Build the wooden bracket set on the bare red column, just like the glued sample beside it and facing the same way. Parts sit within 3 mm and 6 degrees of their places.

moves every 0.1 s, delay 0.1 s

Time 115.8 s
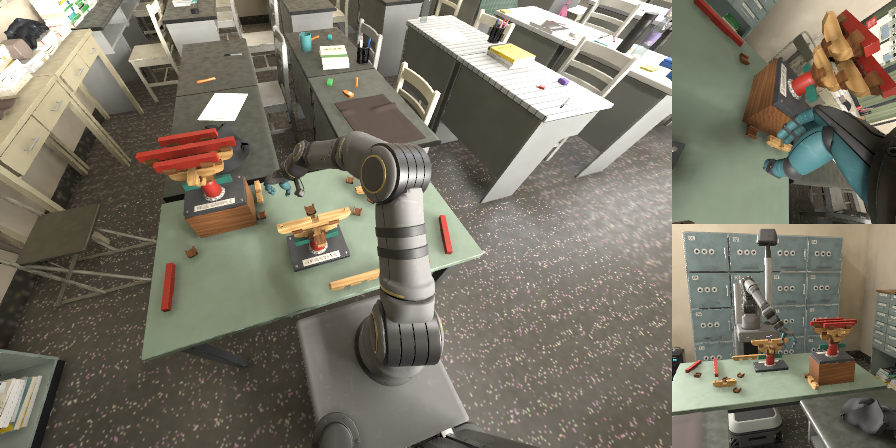C555 R454647388497599517401494516034t513516604i518562605m504563605e523565324 E483555

B560514501
B561514501
B558513501
R501499500 B552512501
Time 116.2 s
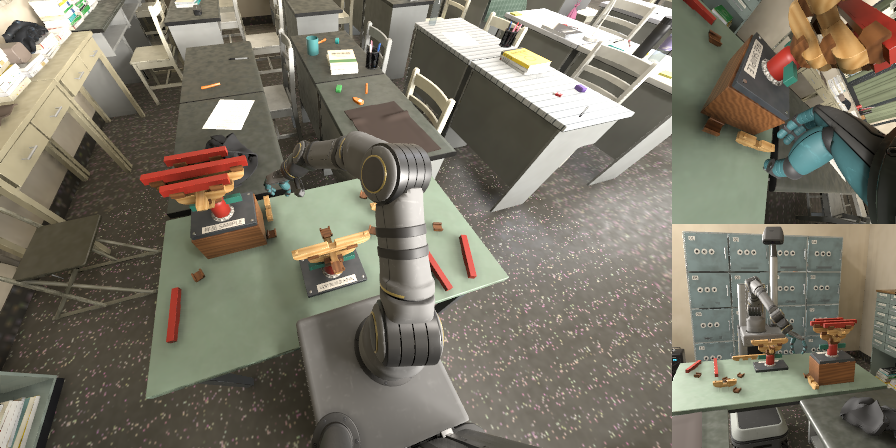C555 R450649389497599517402494517034t513516604i518562605m504563605e521567322 E483555

B542510500
B530507500
B517504500
hold
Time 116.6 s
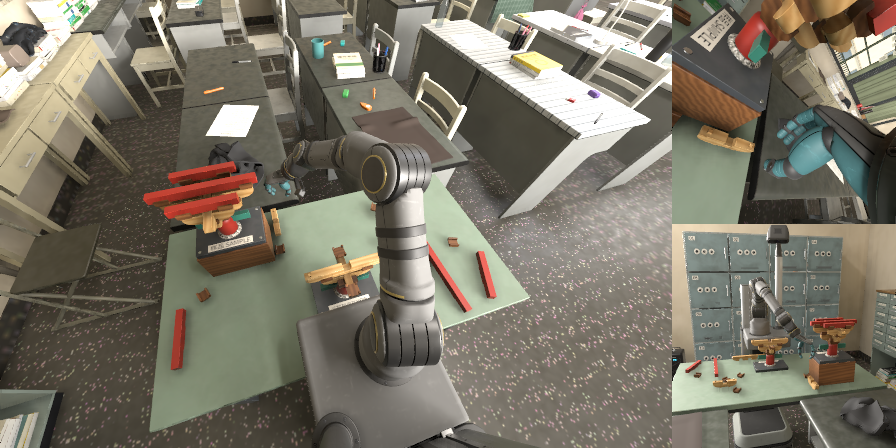C554 R452646388497599516402494517034t513516604i518562605m504563605e522564322 E483555

hold
hold
hold
hold
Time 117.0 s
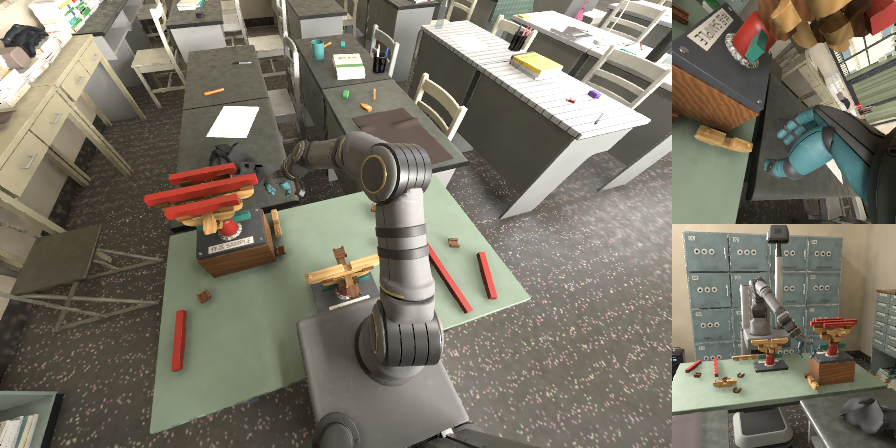C554 R452646388497599517402494517034t513516604i518562605m504563605e521564323 E483555

R495496507501497500500t500501500i500499500m500499500
R489495514502493499500t501510498i500494499m500497499
R479503523503488498500t500501500i500499500m500498500
R472516526503484498500t500507499i500496499m500497499
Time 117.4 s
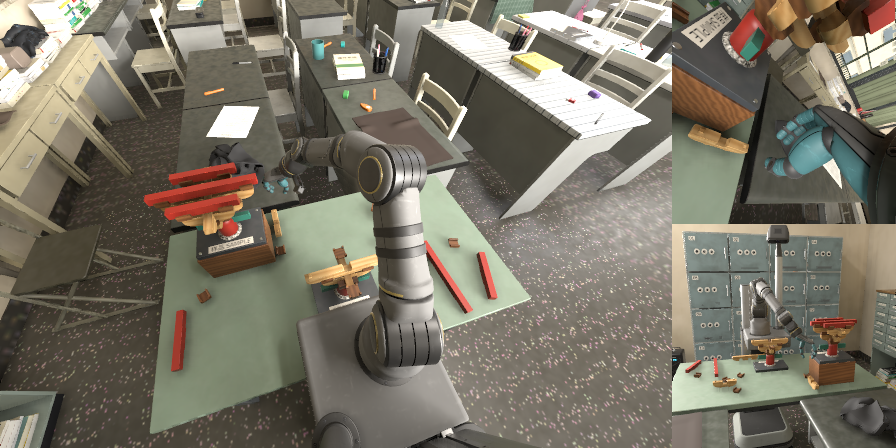C554 R450645391497598518401495513027t513520604i518559605m504561605e520565324 E483555

R472535521504481498500t501518495i500488497m500493498
R476549512505480498500t500501500i500499500m500499500
R485556502505480498500t501509498i500494499m500496500
R491554495505481498500t499489503i500507502m500503502
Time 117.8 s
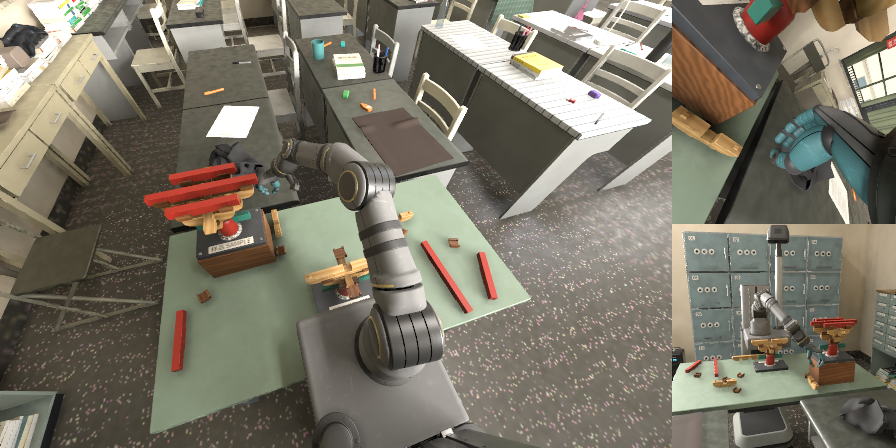C554 R441657397495598521400497491014t513529602i518554604m504557604e513580332 E483555

R497544493504485499500m500502501
R500533493504489500500
R501519496502494500500
R501509498501497500500
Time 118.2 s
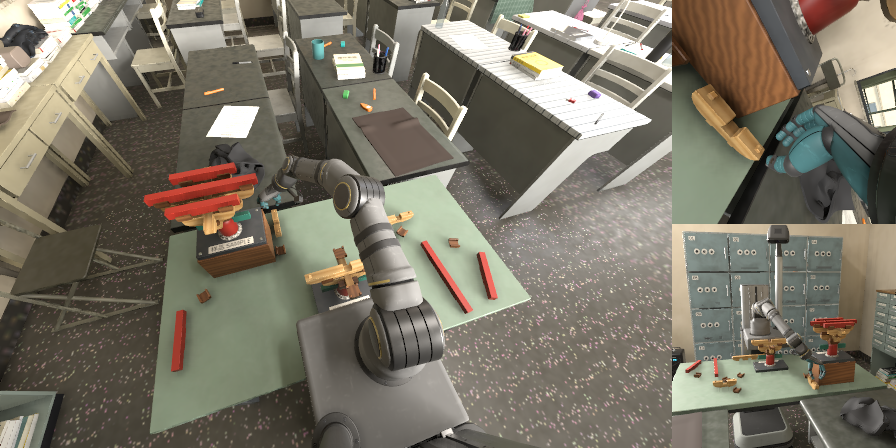C554 R440671395493597525404499474026t513521604i518559605m504559605e510593336 E483555

hold
hold
hold
R501506500
R500514500
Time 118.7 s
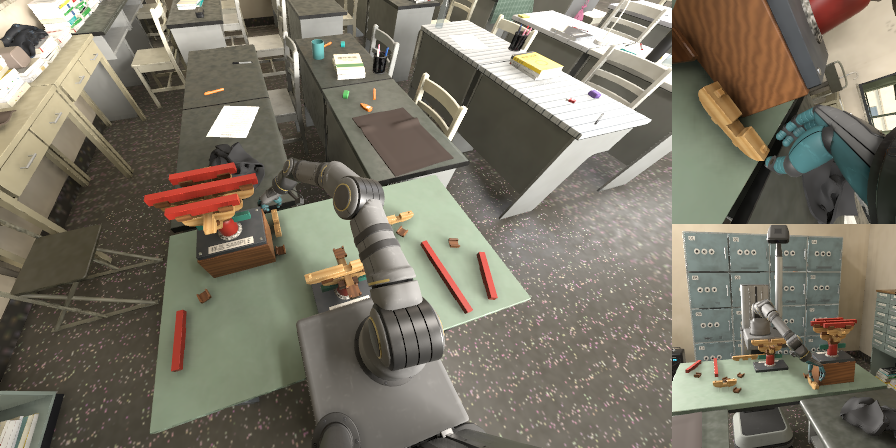C554 R440673395492597525404500472027t512520604i518559605m504559605e510594336 E483555

R500520500
R500521500
R501518500
R501515500
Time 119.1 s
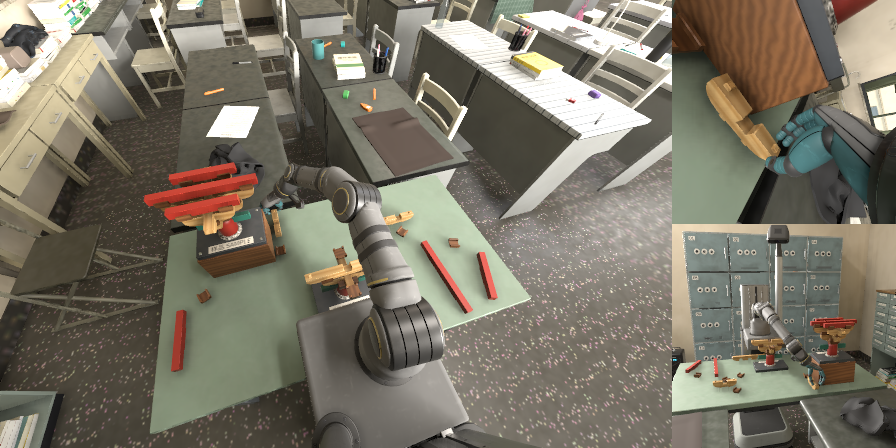C554 R439678395493597525404500472027t512520604i518559605m504559605e510598337 E483555

R501510500
hold
hold
hold
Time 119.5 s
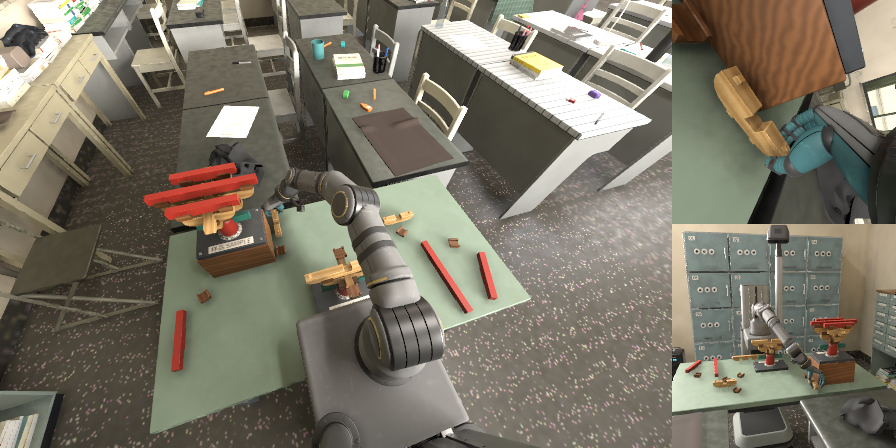C554 R440682395492597525404500472027t512520604i518559605m504559605e509601337 E483555

hold
Rt501508500i500493500m500493500
R500499500
Rt501506500
Rt500504500i500497500m500497500
Rt501507499i500495500m500496499
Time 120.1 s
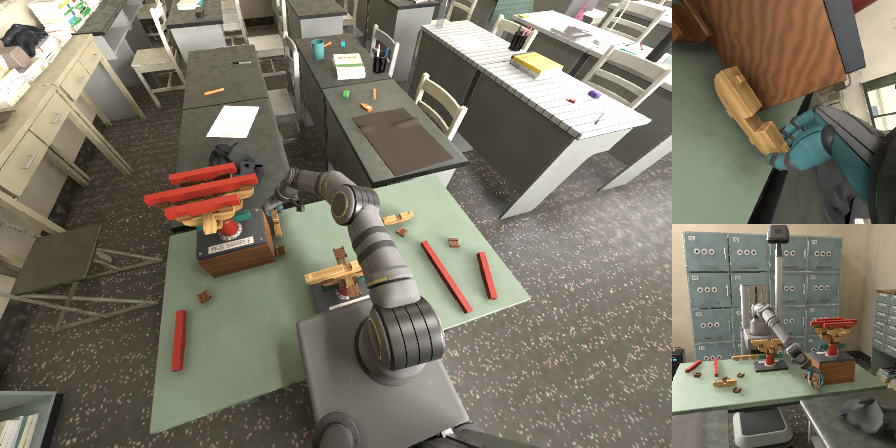C554 R439682395493597525404500472017t513524605i518554606m504554606e509601337 E483555

Rt501510498i500494499m500494498
Rt501512497i500493498m500493497
Rt501515496i500492497m500493497
Rt501517494i500492496m500493496
hold
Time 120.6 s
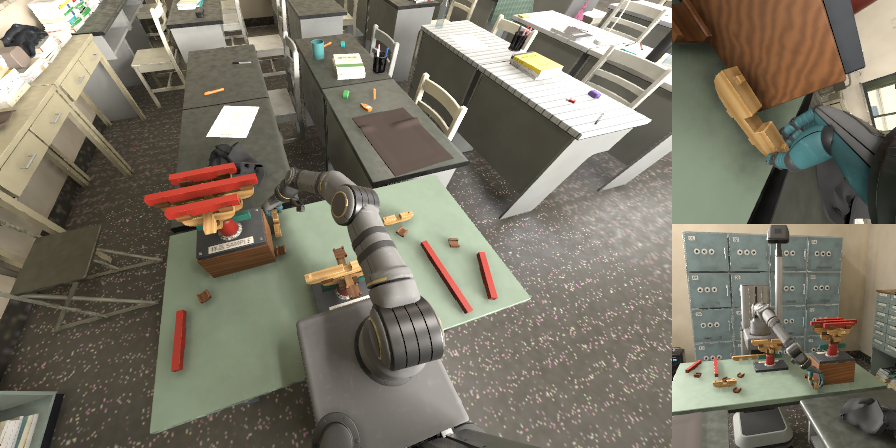C554 R439682395493597525404500472016t513525605i518553606m503553606e509601337 E483555

hold
hold
hold
R507499496
R513499492
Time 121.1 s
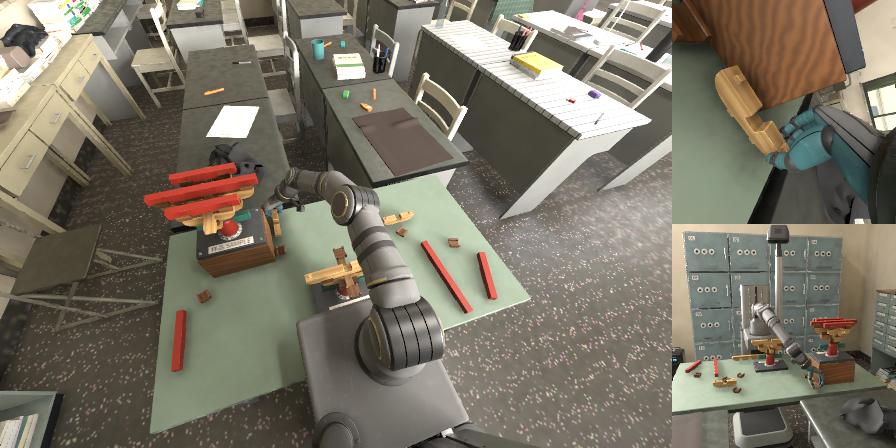C554 R439682395493597525404500472015t513525605i519553605m503553605e509601337 E483555

R518498489
R520498487500499500500
R519499487
R518499488
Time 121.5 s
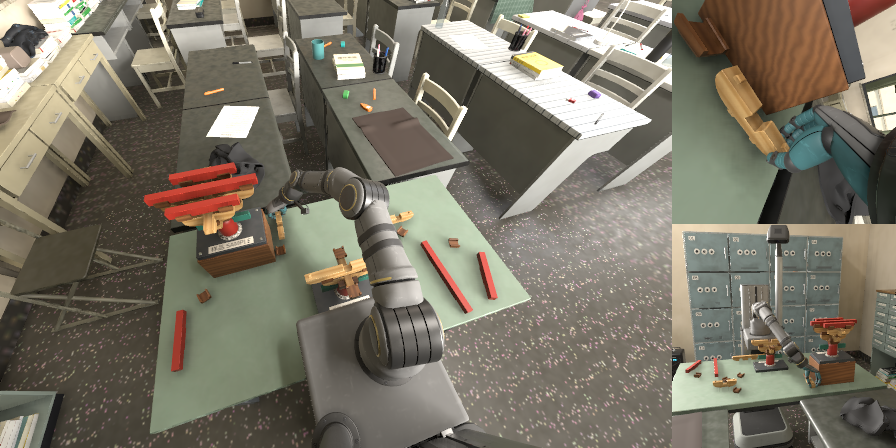C554 R443682392492597525404500472015t513525605i519553605m503553605e514596338 E483555

R512500492
hold
hold
R501499500
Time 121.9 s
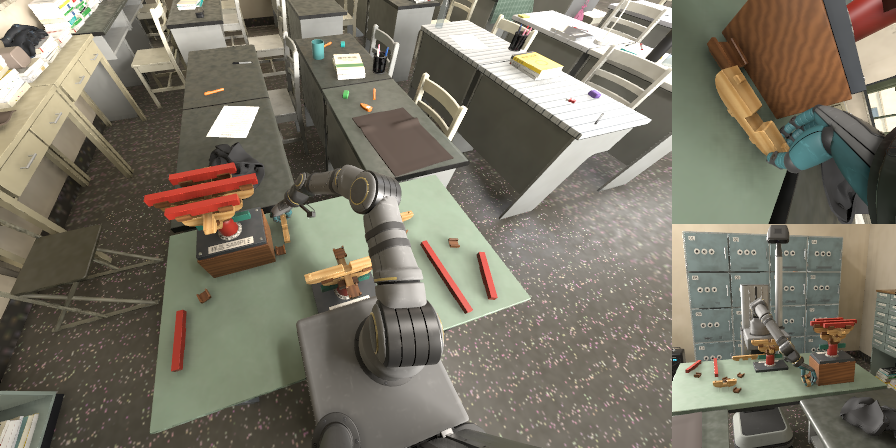C554 R448682389492596525404500472015t513525605i519553605m503553605e519593338 E483555

hold
hold
Rt497488500i500512500m500512500
Rt496483498i500511499m500511498
Rt497484498i499510498m500511497
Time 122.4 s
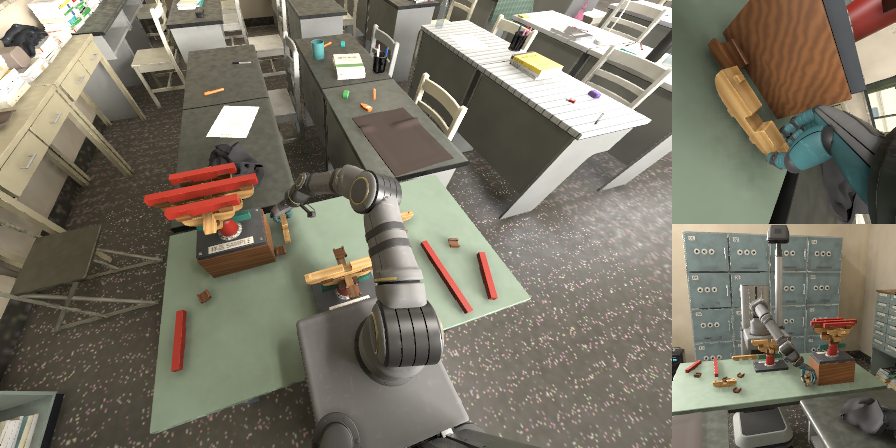C554 R449682389492597525404500471017t513525605i519555605m503554604e519592338 E483555

Rt498491499i500506500m500507500
Rt500502501i500501501m500501502
Rt500506501i500498502m500498503
Rt501507501
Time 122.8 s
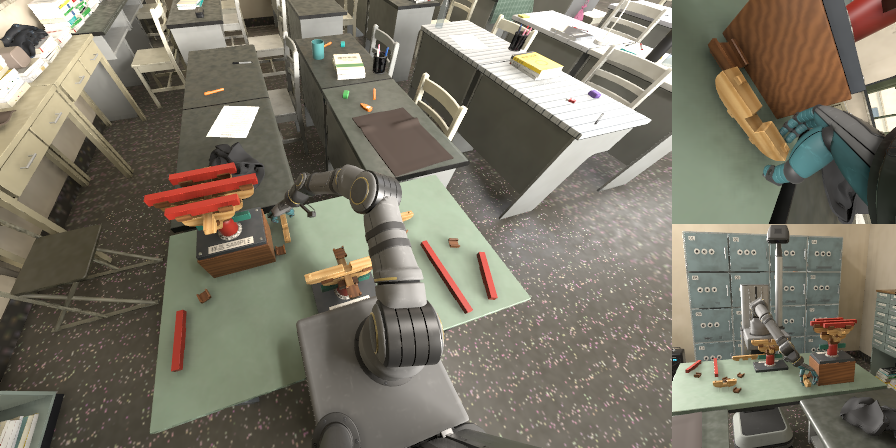C554 R449682389492597525404500471043t510510604i518565604m503566604e519592338 E483555

Rt500505500
hold
hold
hold
R501492500t502498500i500501500m501501500
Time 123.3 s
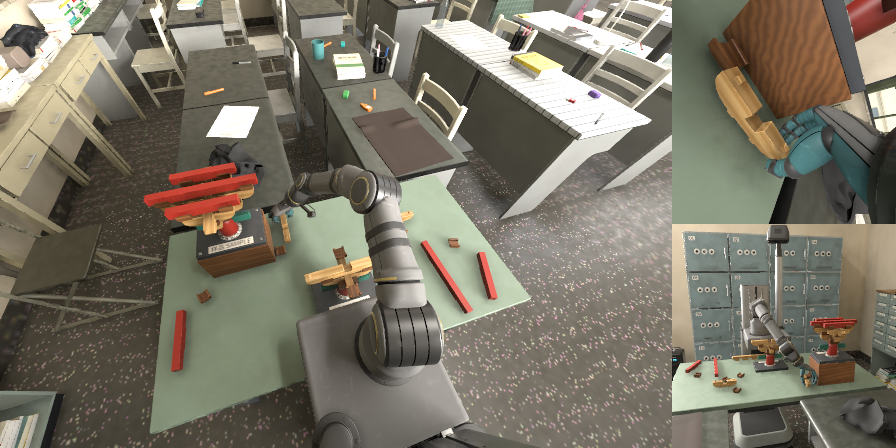C554 R449682389492597525404500471033t510517604i518562605m503563605e519592338 E483555

R501484501
R501477501499500500500
R502475500497500499500
R504476497493500498500
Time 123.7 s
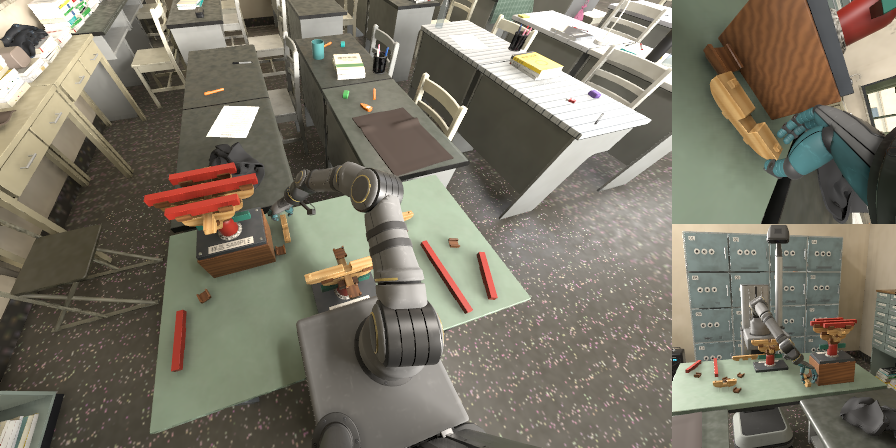C554 R449678389492597525404500471035t512516604i518563605m504564605e519590337 E483555

R506480493488501496500
R506489488485501495500
R503498486484501495500
R501504488487501496500
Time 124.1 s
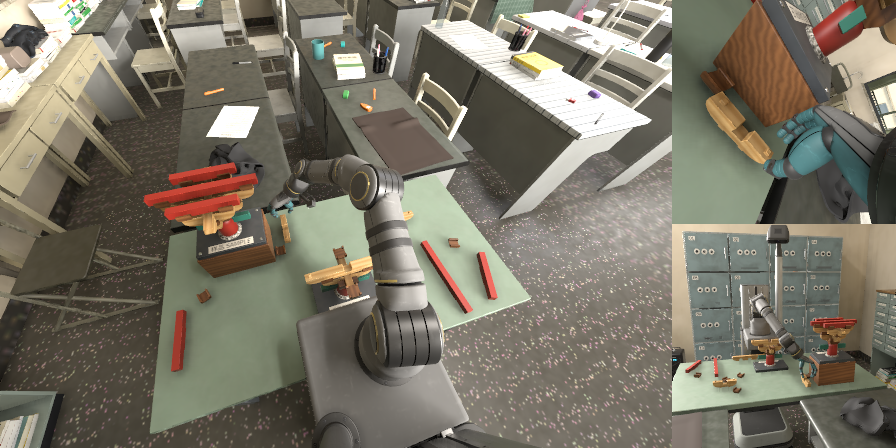C554 R450671387496599514404500472035t512516604i518563605m504564605e518586336 E483555

R499507492490501497500
hold
R500503498
hold
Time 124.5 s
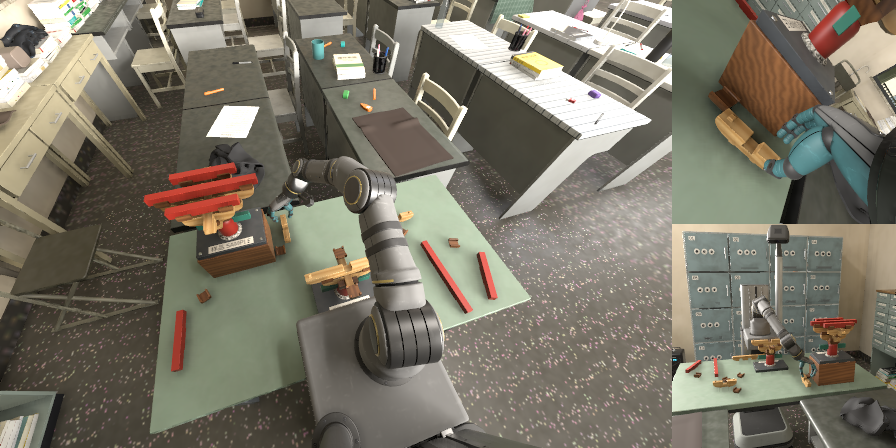C554 R451673383500600501404500473035t512516604i518563605m504564605e515589336 E483555

hold
hold
R500506500
R500512500
R500517500
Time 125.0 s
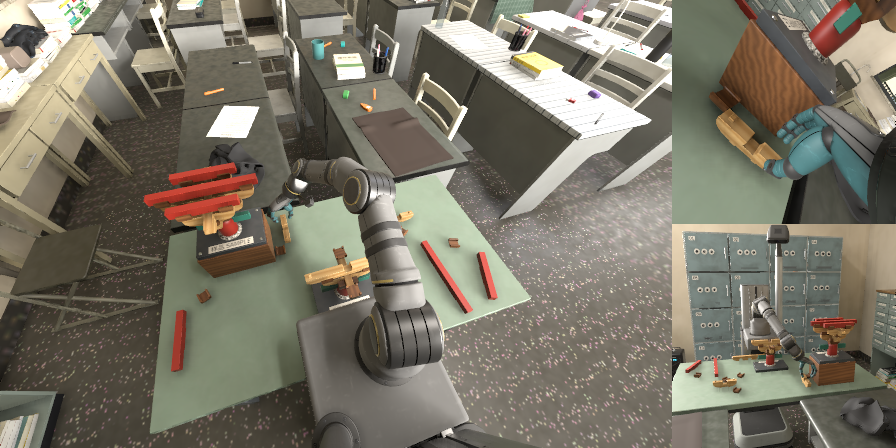C554 R451674383500600500404500473035t512516604i518563605m504564605e515590337 E483555

R500518500
R500517500
R500514500
R501509500
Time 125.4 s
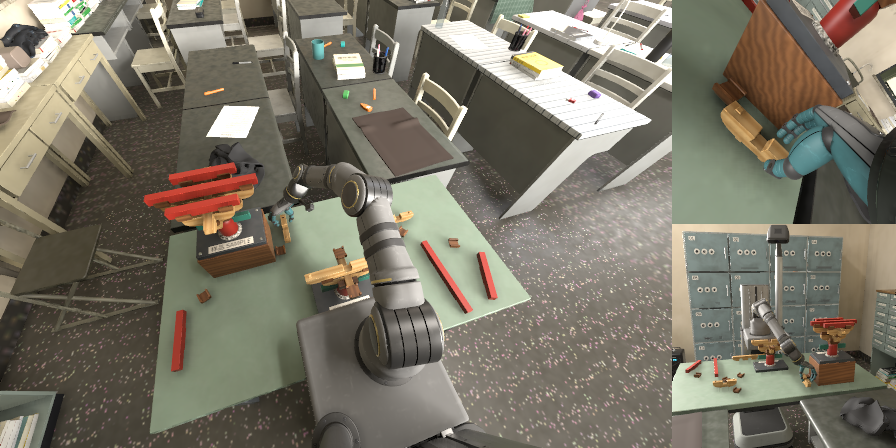C554 R450680383500600500404500473035t512516604i518563605m504564605e514594337 E483555

R501504500
hold
hold
hold
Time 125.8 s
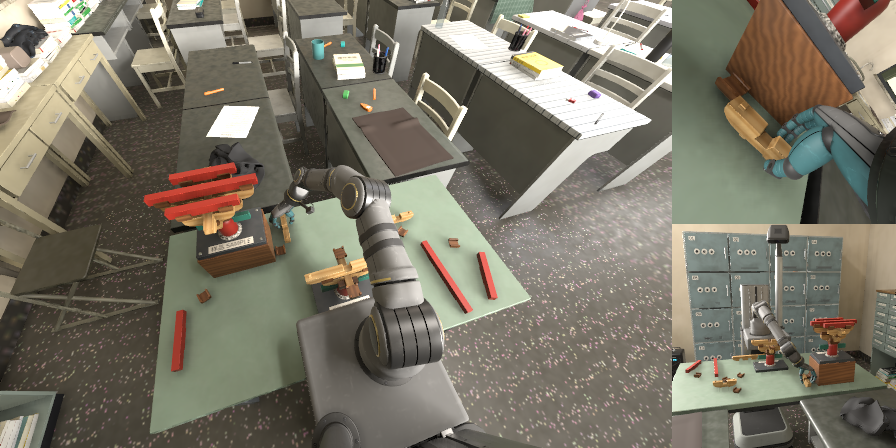C554 R450682383500600501404500473035t512516604i518563605m504564605e514595338 E483555

Rt502512500i500489500m500489500
hold
hold
hold
Rt500506500i499496499m499496499
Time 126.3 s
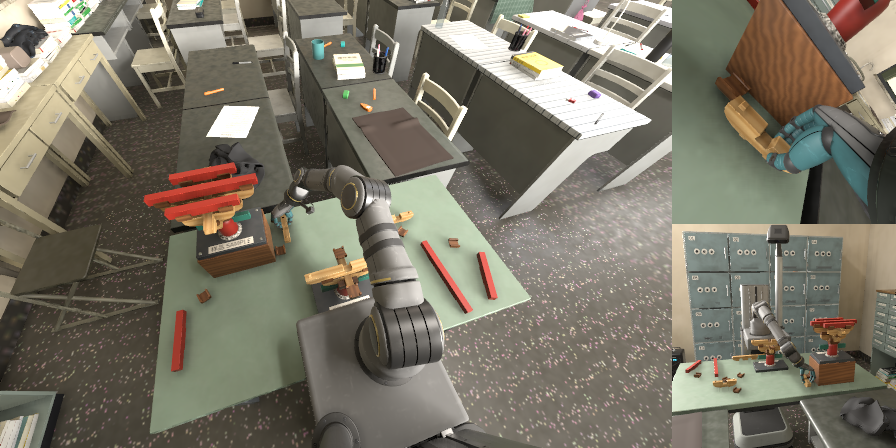C554 R450682383500600501404500473017t514524605i518554606m504554606e514595338 E483555

Rt500508499i499494498m499494498
Rt500511499i499492498m499493498
Rt500513497i499491498m500493497
Rt501515495i500491497m501493497
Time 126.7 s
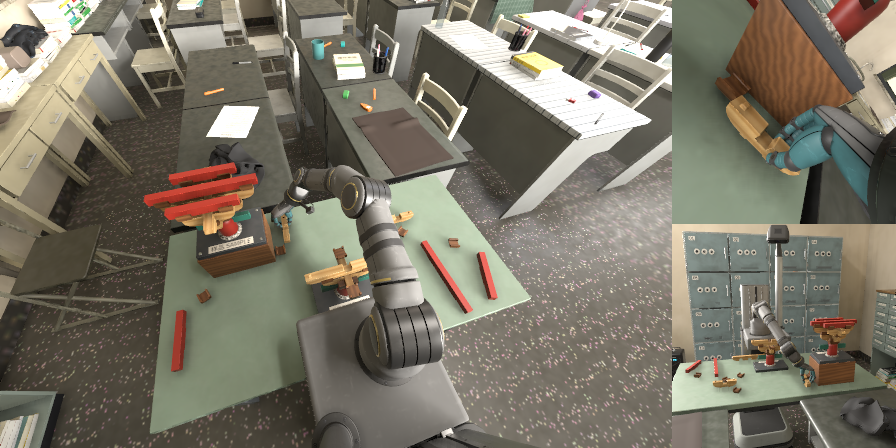C554 R450682383500600501404500473016t514524606i517553605m503553606e514595338 E483555

Rt500515494i500491497
hold
hold
hold
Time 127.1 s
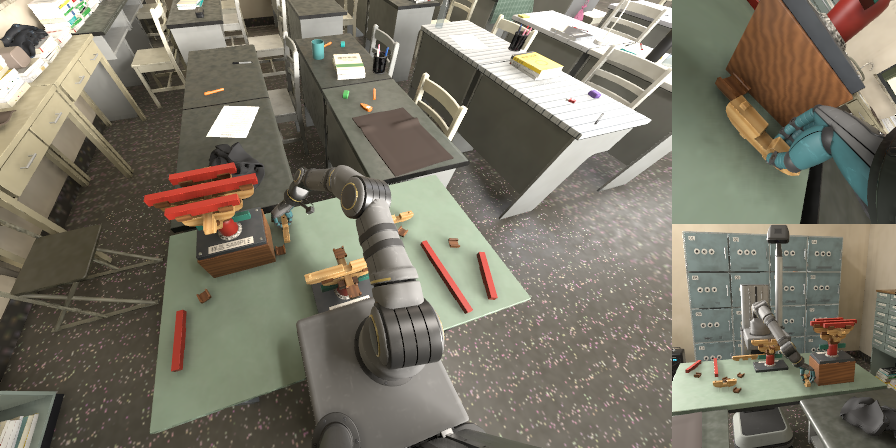C554 R450682383500600501404500473015t514525605i518552605m503552605e514595338 E483555

R501492500
R501483501500502500500
R503476501500507500500
R505472500500513500500
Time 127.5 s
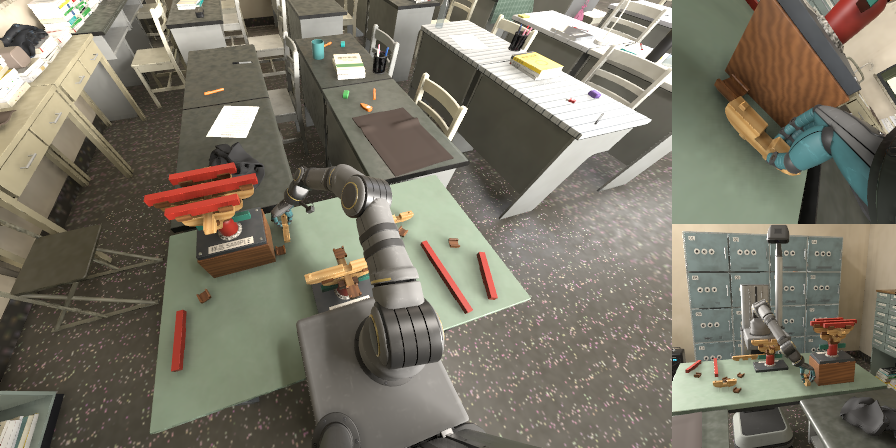C554 R451680383500600501404500474015t513525605i518552605m503552605e515594337 E483555

R508469500500518501500
R511465500500522501500
R513464501500523500500
R514464501499524500500
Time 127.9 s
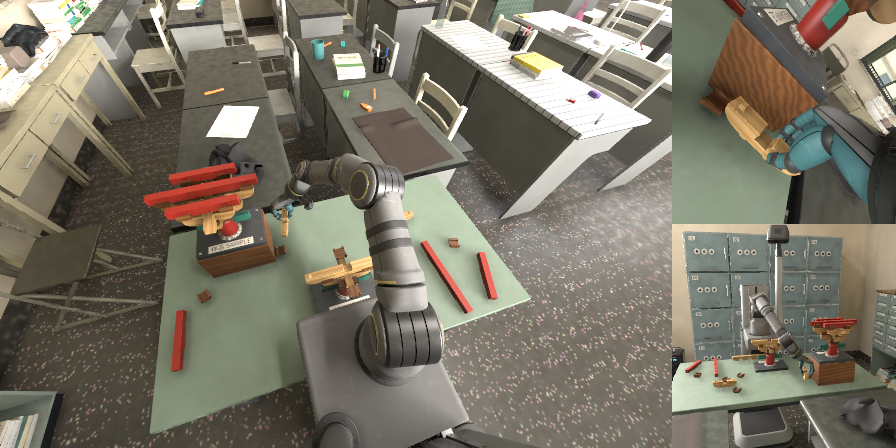C554 R453670383500600501400500492015t513525605i518552605m503552605e519582335 E483555

R515464502499523500500
R515464503499523500500
R517465504500523500500
R518466504500524500500
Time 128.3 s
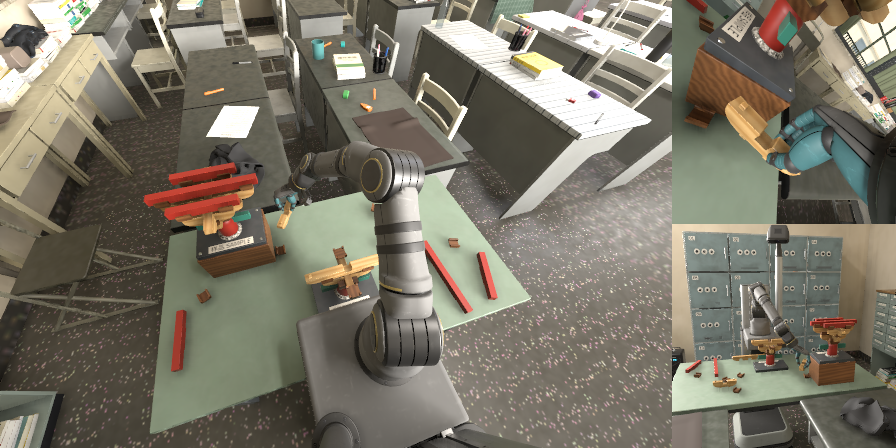C554 R457658383500600500402500519015t513525605i518552605m503552605e522569328 E483555

R519467504500524500500
R520467504500524500500
R522469505500523500500
R523470506500523500500
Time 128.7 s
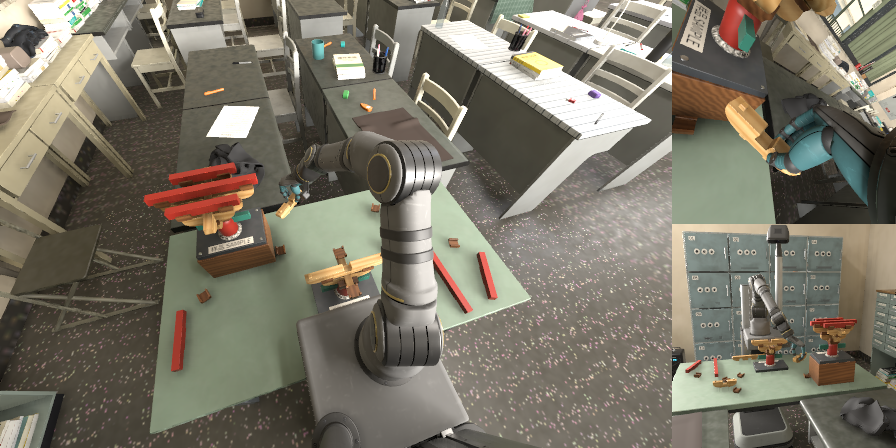C554 R463647385500600500411500546015t513525605i518552605m503552605e523559319 E483555

R525472507500523500500
R526473508500524500500
R528476509500524500500
R530479510500524500500
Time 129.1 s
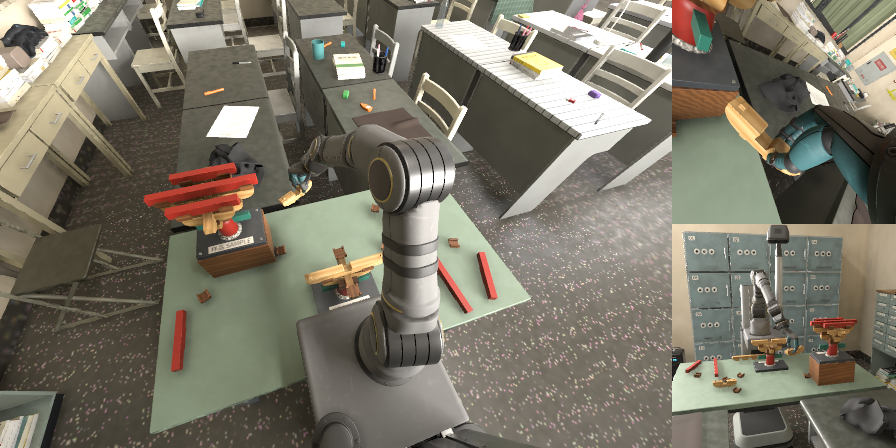C554 R471638387500600500427500568015t513525605i518552605m503552605e522552309 E483555

R533485512500523500500
R534491513500523500500
R532500513500522500500
R528506512500521500500
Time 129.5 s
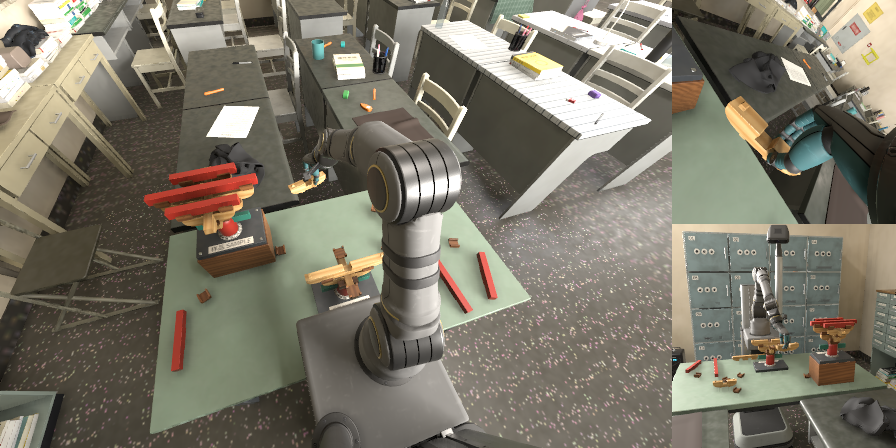C554 R482632391500600500448500586015t513525605i518552605m503552605e520549304 E483555

R521510509500517500500
R514511506500512500500
R507508504500507499500
hold
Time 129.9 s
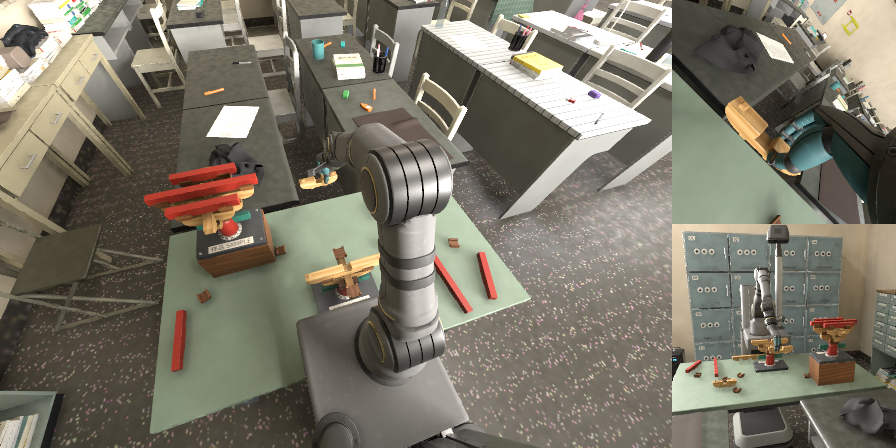C554 R490635394500600500468500595015t513525605i518552605m503552605e518549304 E483555

hold
hold
hold
B498498500
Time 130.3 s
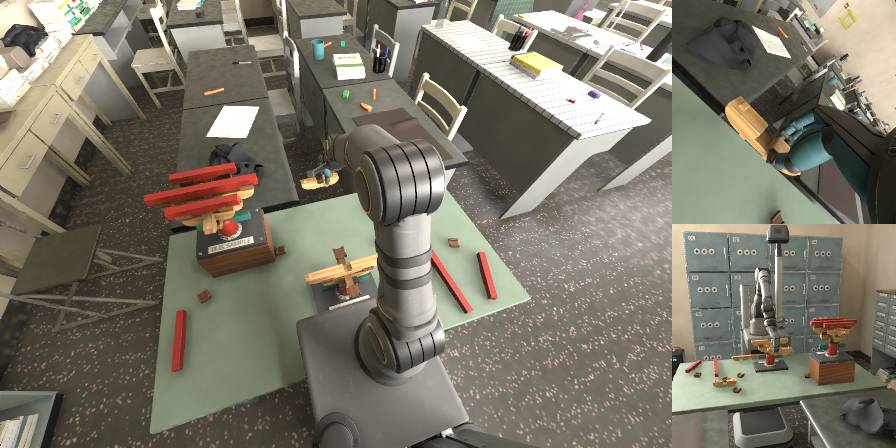C554 R490636394501600500470500595015t513525605i518552605m503552605e517550304 E483555

B492492500
B483483500
B474474500
B466466500
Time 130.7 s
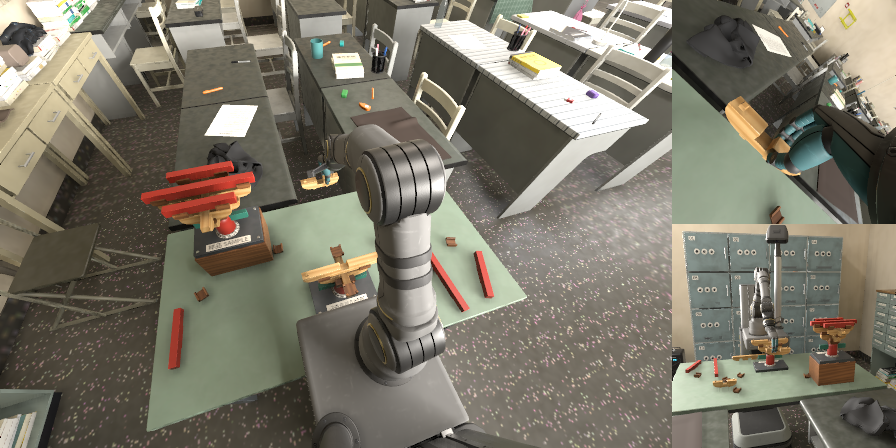C556 R494639389501600500470500595015t513525605i518552605m503552605e521553298 E483555

B460460500
B456456499
B454455499
R501499500 B454455500
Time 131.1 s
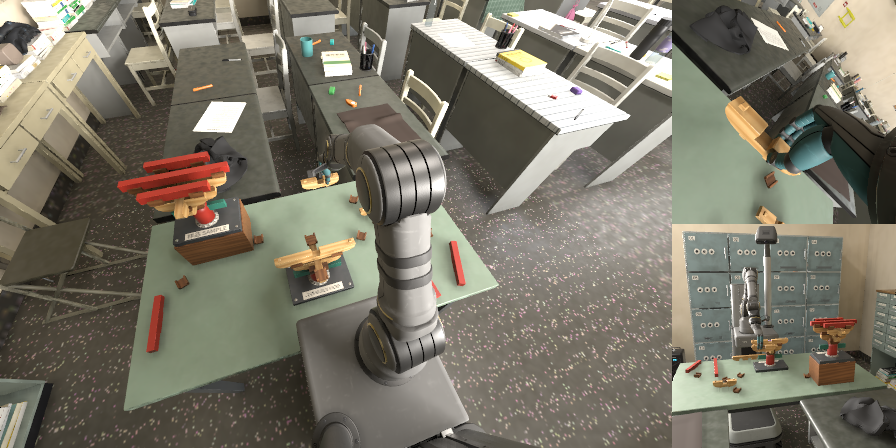C555 R494638391501600500470500595015t513525605i518552605m503552605e521552301 E483555

B456456500
B460460500
B465466500
B473473500
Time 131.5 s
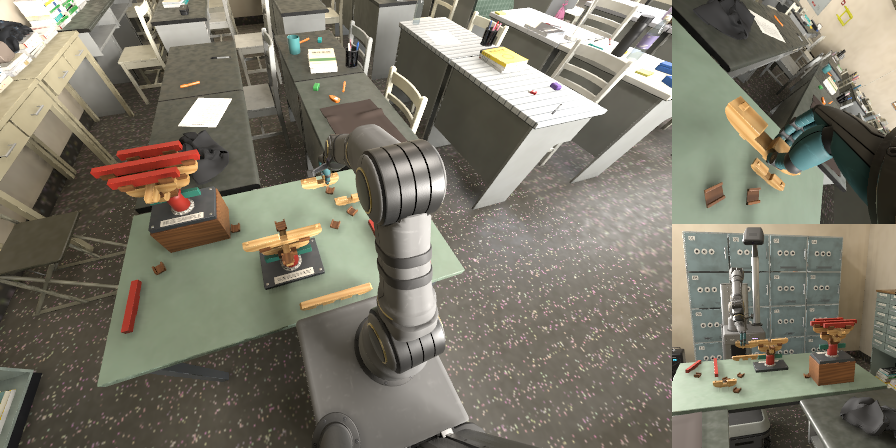C555 R491636395501600500470500595015t513525605i518552605m503552605e517551305 E483555

B481481500
B491490500
B497492500
B500482500
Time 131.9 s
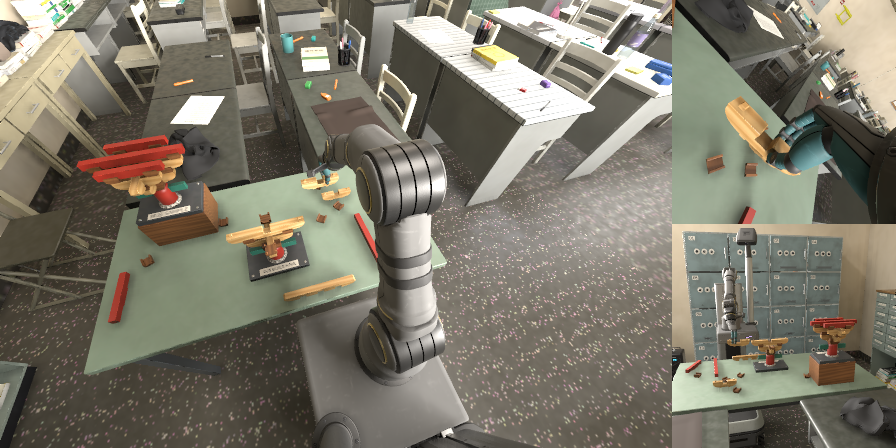C555 R494637396500600500470500595015t513525605i518552605m503552605e520551306 E483555

B501466500
R505499501500501501500 B501453500
B500447500
B500449500
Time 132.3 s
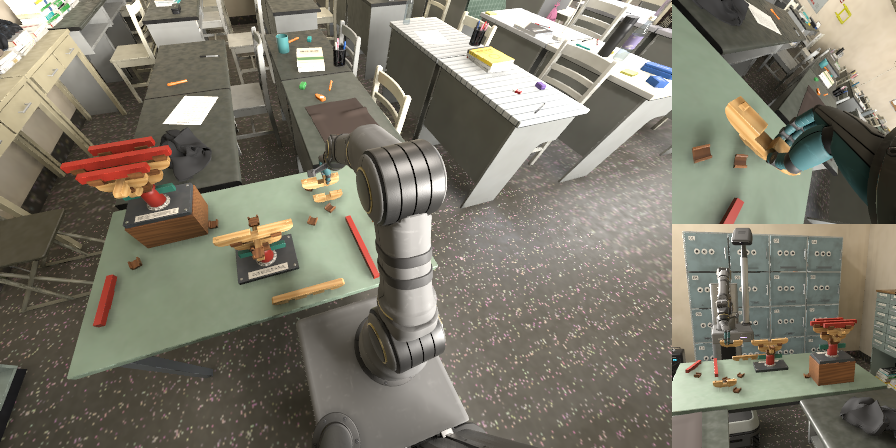C555 R497638392501600500470500595015t513525605i518552605m503552605e524552302 E483555

B500459500
R499500500 B500473500
hold
hold
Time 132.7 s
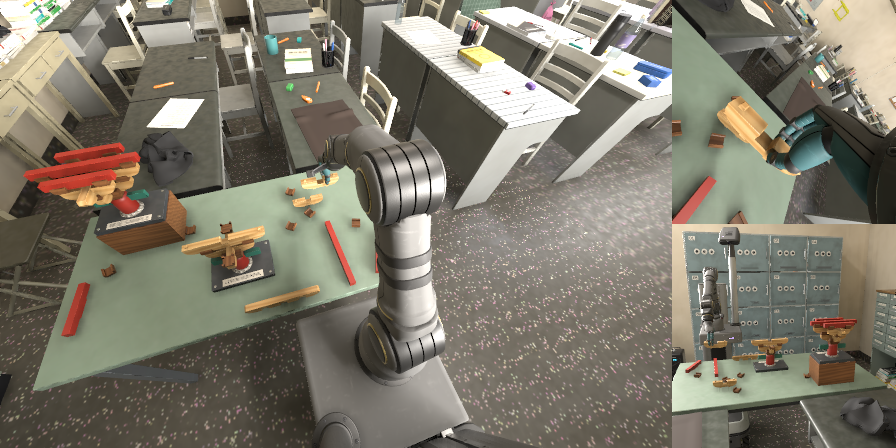C555 R493638392500600500470500596015t513525605i518552605m503552605e518552302 E483555

hold
hold
hold
hold
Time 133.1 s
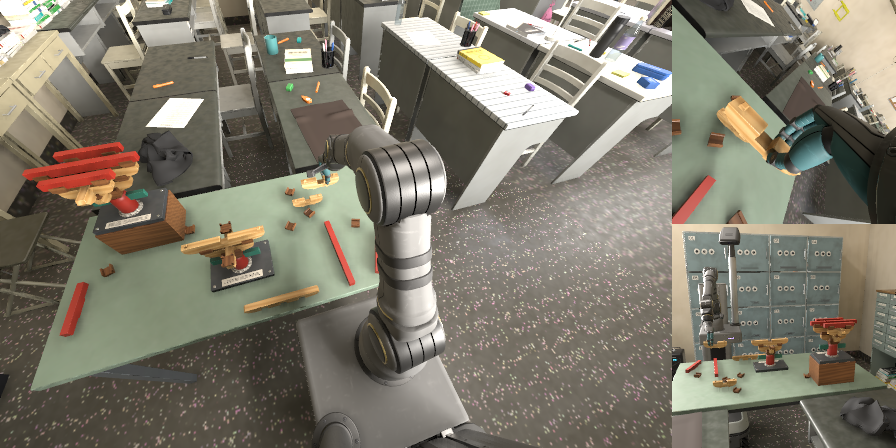C555 R492638392500600500471500596015t513525605i518552605m503552605e519552302 E483555

hold
E504500
E524502
E553504
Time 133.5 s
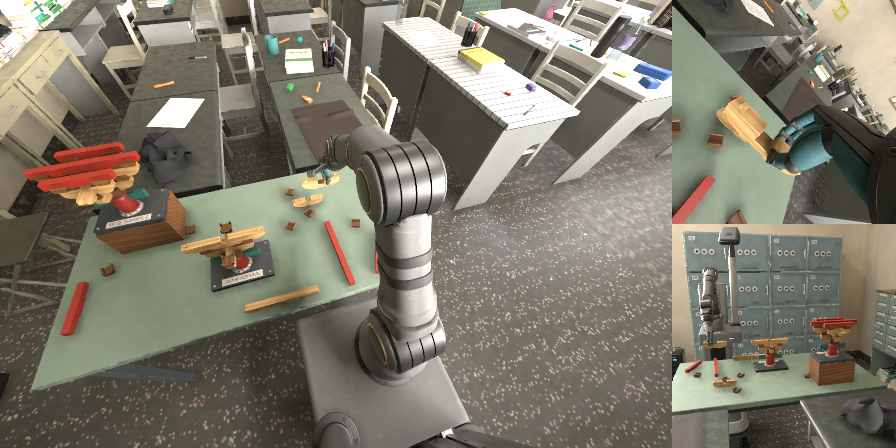C555 R493638392500600500471500596015t513525605i518552605m503552605e519552302 E483555

E582507
E594507
E584507
E556504
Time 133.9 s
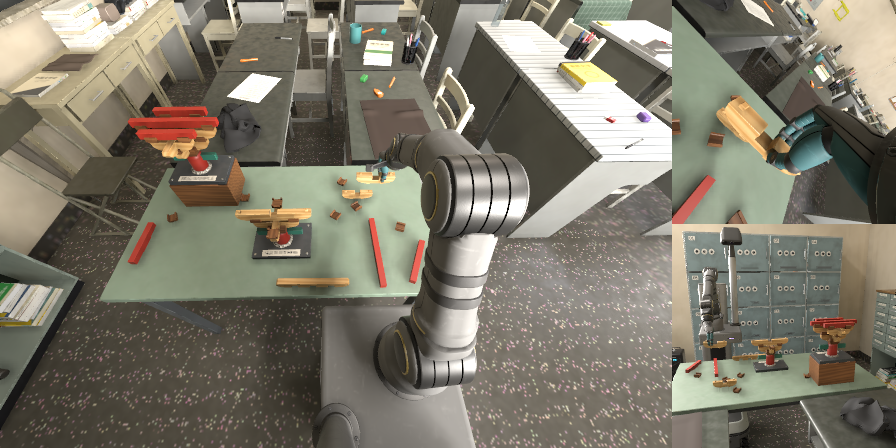C556 R537639387500600500498500600015t513525605i518552605m503552605e538553293 E502556

hold
hold
hold
hold
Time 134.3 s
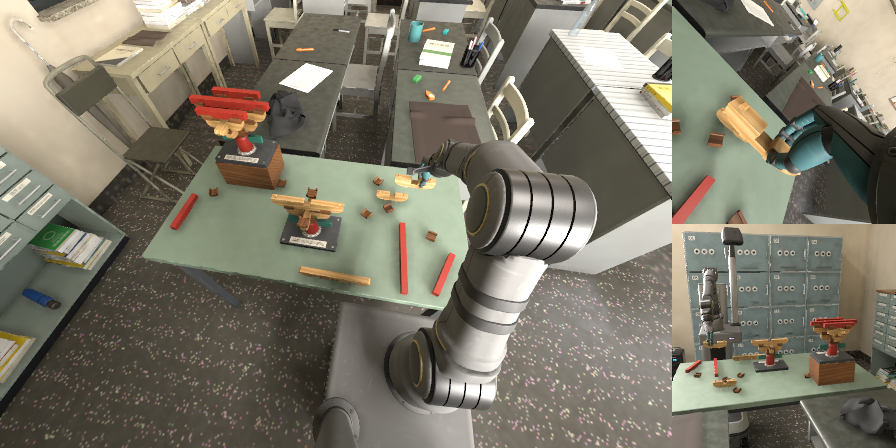C557 R568638378500600500517500599015t513525605i518552605m503552605e551552285 E510557

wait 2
R493495501
R483490501
R467485500500499500500
R455484498
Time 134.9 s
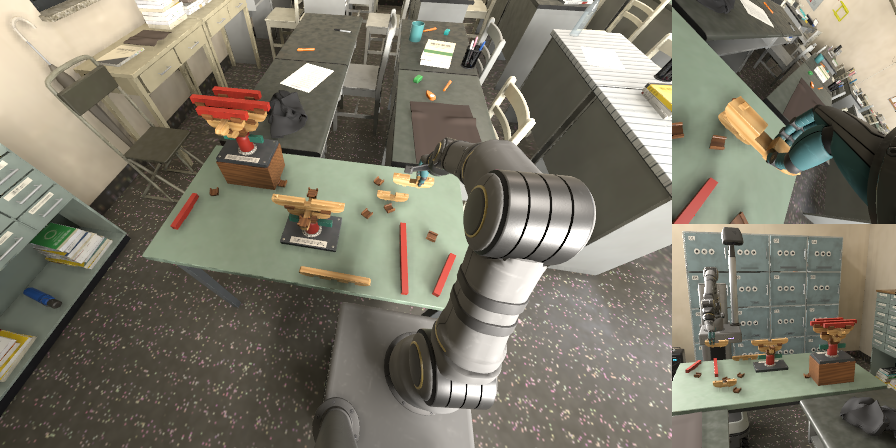C557 R565637378500600500517500599015t513525605i518552605m503552605e550552284 E510557

R445485495
R439487492500499500500
R436490489
R436492487500499501500
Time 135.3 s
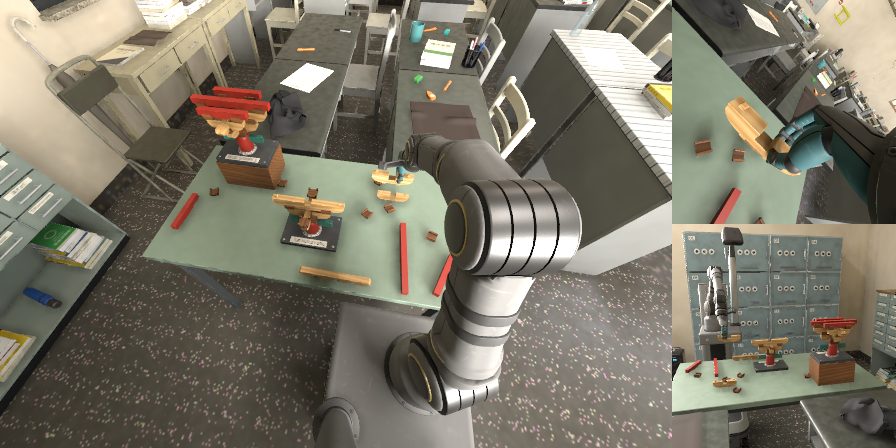C557 R546632376501600500516500599015t513525605i518552605m503552605e543550280 E510557

R436494484500499501500
R437496482500499501500
R437498481
R438500479500499501500
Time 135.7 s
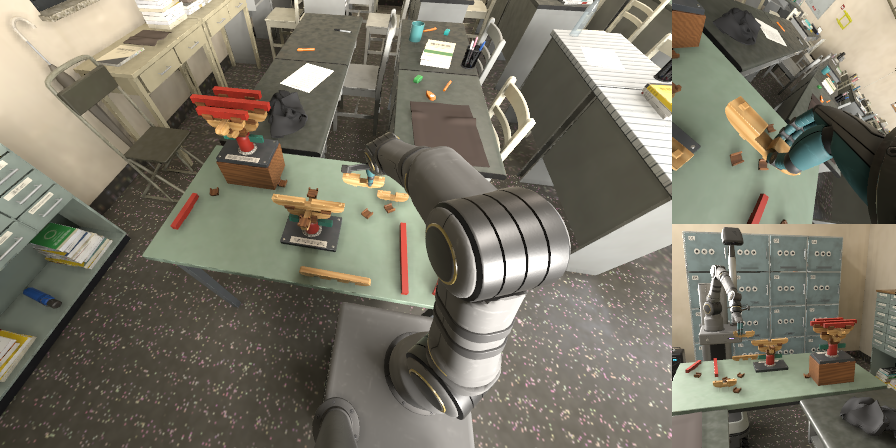C557 R525630370500600500515500599015t513525605i518552605m503552605e536549275 E510557

R439503477
R440505475500499501500
R441508472
R443511471500499501500
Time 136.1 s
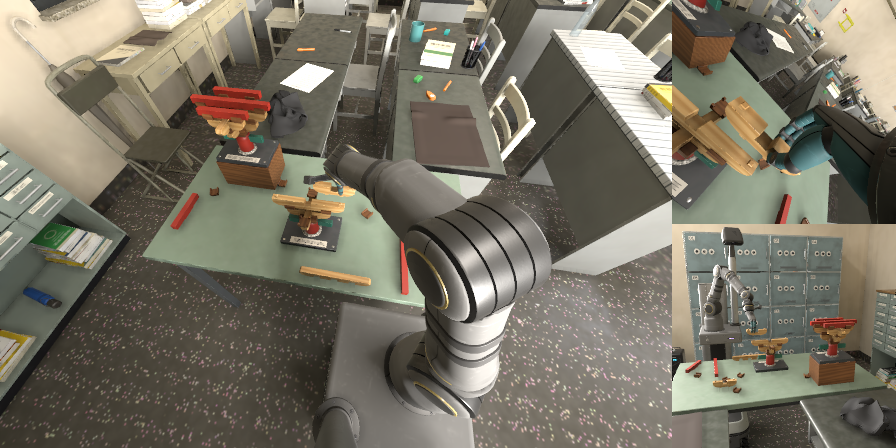C557 R504631362500600501514499599015t513525605i518552605m503552605e531549272 E510557

R449515470
R456518471
R469520477
R482520485
